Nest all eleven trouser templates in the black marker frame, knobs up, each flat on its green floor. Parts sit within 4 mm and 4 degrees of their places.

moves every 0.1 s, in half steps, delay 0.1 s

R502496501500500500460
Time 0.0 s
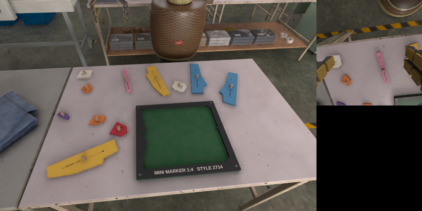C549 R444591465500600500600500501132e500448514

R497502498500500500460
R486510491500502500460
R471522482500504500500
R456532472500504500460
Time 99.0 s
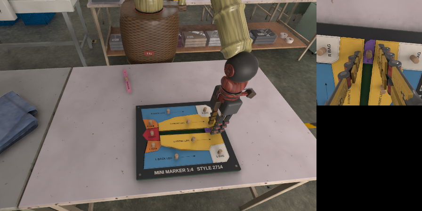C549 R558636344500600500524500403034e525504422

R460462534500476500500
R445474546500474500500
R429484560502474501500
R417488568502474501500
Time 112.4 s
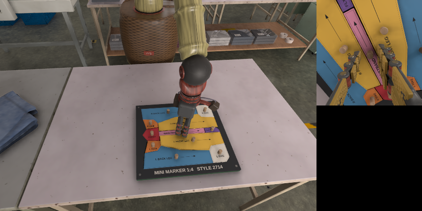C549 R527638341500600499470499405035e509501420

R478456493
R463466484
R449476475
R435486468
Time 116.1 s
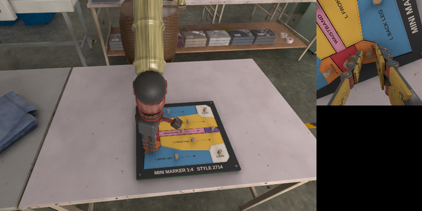C549 R497640325500600500470500405032e493510412

hold
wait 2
R498478503
R498458503500500500540
R499436509498500499540
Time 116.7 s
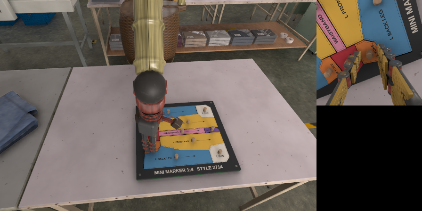C549 R497639325500600500470500405035e493509412

R499424521500500500540
R497410538500500500540
R495406556500500500540
R495412572500500500540
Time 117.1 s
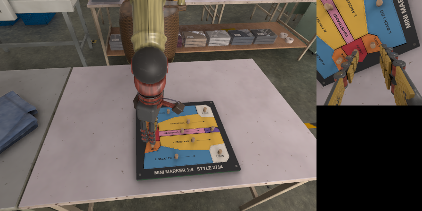C549 R497623329500600499470499405048e493496418

R495420579503500499540
R494436577503500499540
R495450565503500499540
R497468550503500499540
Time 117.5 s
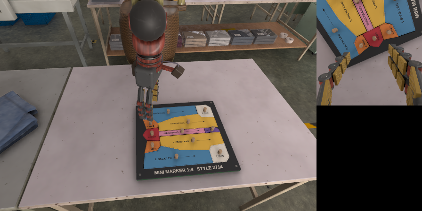C549 R496607345500600498470498405083e492477432

R496478533503500499540
R497488517
R498494506
hold
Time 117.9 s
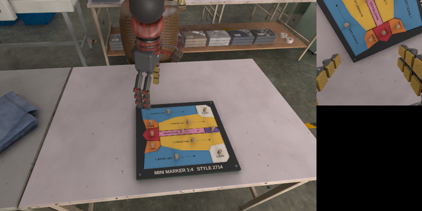C549 R496602352500600499470499405118e491471438

hold
hold
hold
hold
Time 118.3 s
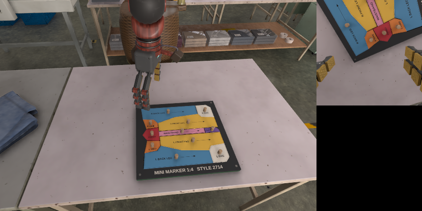C549 R496602352500600500470500405132e491471438

hold
hold
hold
hold
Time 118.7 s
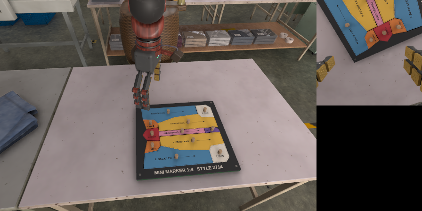C549 R496602352500600500470500405131e491471438

hold
hold
hold
hold
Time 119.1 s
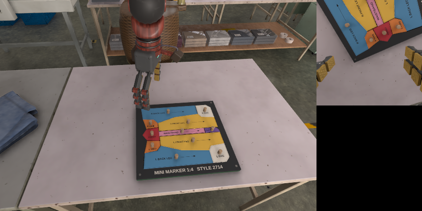C549 R496602352500600500470500405131e491471438

done
